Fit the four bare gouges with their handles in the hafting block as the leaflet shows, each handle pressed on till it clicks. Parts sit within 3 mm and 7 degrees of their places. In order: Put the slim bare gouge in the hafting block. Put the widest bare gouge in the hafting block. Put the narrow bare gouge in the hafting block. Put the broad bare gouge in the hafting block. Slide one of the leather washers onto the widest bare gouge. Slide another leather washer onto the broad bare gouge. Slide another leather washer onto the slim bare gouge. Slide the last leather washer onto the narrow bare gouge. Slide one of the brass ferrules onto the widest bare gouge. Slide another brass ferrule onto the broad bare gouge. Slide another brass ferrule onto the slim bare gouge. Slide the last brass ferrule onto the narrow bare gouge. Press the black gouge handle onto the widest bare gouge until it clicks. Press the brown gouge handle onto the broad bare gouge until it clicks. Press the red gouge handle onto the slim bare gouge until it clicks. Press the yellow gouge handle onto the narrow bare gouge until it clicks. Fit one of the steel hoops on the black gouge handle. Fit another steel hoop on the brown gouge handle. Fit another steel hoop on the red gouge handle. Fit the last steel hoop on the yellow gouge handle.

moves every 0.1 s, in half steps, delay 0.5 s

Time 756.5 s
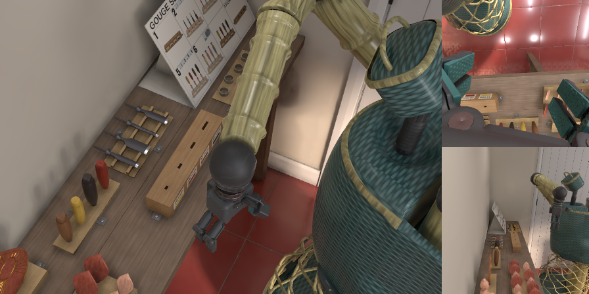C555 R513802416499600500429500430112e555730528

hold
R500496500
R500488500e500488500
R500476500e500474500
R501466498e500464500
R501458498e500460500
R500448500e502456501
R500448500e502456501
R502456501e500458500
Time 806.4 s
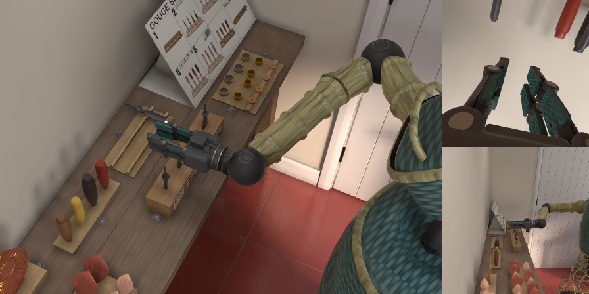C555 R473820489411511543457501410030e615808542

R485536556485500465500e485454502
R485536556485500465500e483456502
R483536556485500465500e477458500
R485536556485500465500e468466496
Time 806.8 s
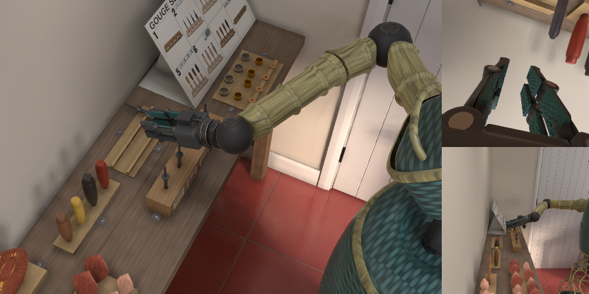C555 R469826502417538540456500410030e617796545

R485534556483500464500e468470496
R485534556483500464500e459478491
R485536556485500465500
R483534556486500467500
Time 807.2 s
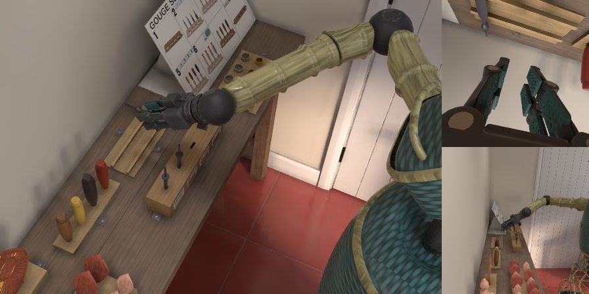C555 R466834514430563534456501410030e614786546

R486540554486502467500
R486532554486502467500
R487526542487500472500e443510481
R490520530491500479500
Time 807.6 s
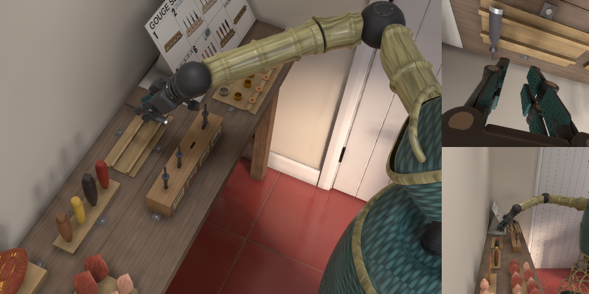C555 R463842527450583525456500410030e607780545

R495512517497500489500
hold
hold
hold
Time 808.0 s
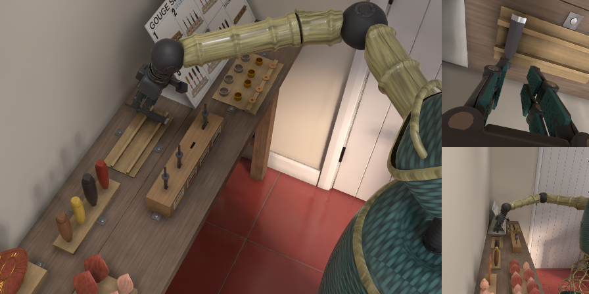C555 R460850540472595514456500410030e594779541

R486508507
R469516515
R456526519
R451534520
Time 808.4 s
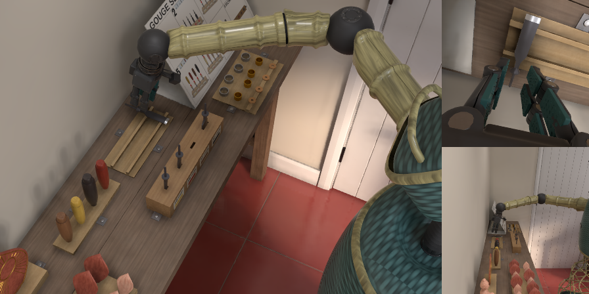C555 R458853544482598509456500410030e588780539

R463536515
R479534509
R493530504
R498526501
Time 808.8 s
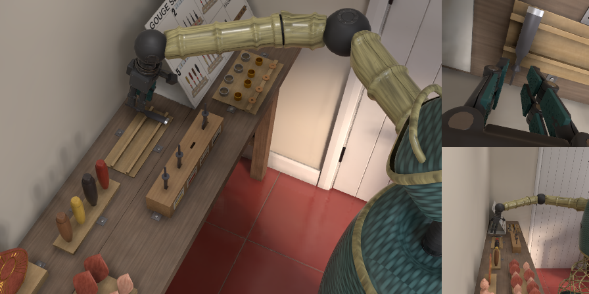C555 R455854546481598510457501410030e585781538

R499516502
hold
hold
R501498498500500500470
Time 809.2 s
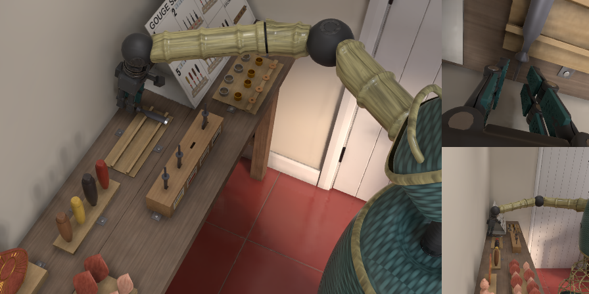C555 R447862549482598509456501410030e576786533

hold
hold
hold
hold
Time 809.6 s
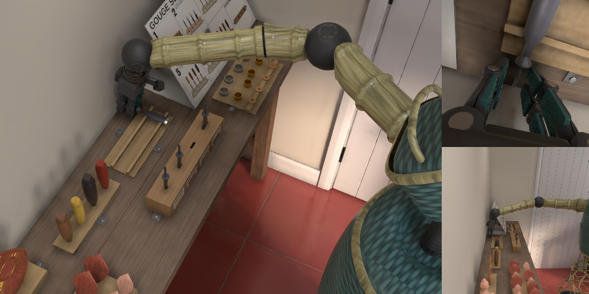C555 R447866549482598510456501410030e576788533

hold
hold
hold
R502476499501500502500
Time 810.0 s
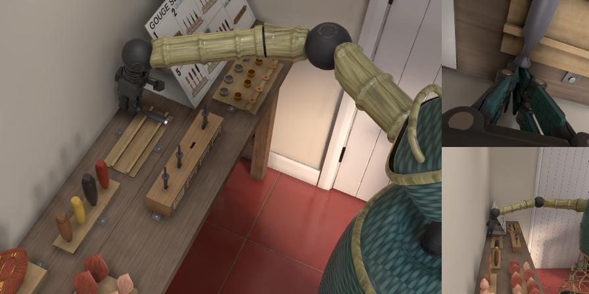C555 R447866549482598510457501410005e576788533

R505454495503500505500
R515436490506500516500e549474527
R525432482512500526500e581476538
R535434478515500531500
R535438476514500533500
R534444474514498533500
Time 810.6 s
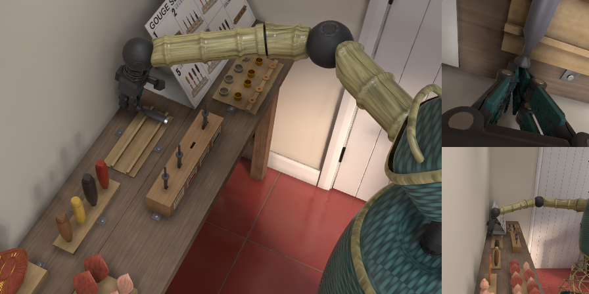C555 R447864549481598510456501410005e577787533

R533442476514498533500
R535442478514500535500
R533442476514500535500
R533442476514498533500
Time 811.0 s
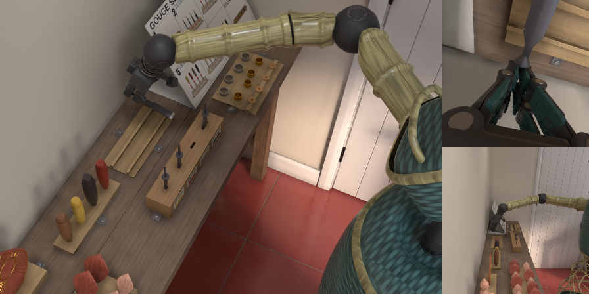C555 R453848545462590520456501410005e592780540

R534444474516500533500
R536448472516500533500e567548505
R538454473516500533500
R541462472515500535500
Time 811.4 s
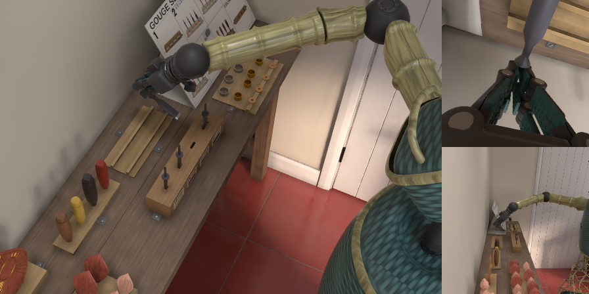C555 R461836540440574530456501410005e610777546

R542470466515500535500
R545474464515500535500e557568495
R547482463515500535500
R550492460517500536500
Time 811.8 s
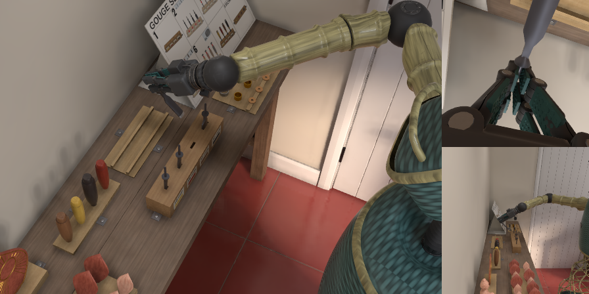C555 R468823534424553537456501410005e625782548

R551496456517500536500
R550502451515500535500e545580479
R546508452516500533500e536584474
R537518456515502531500
